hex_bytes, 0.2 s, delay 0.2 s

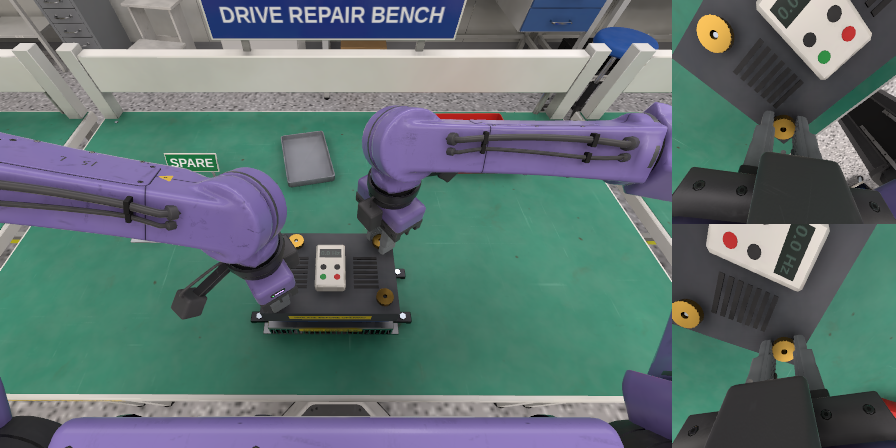R 77 442 272, 0 100 0, -56 0 83, 23. L -94 442 173, 0 100 0, 55 0 -83, 23. Base. Head 0 56. Camera 576, 0 83 57, 100 0 0

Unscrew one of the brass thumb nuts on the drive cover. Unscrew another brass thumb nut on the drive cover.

80B8027FF80E7E3296D9A7FF8028007FF7FF29DD9A800800800800800
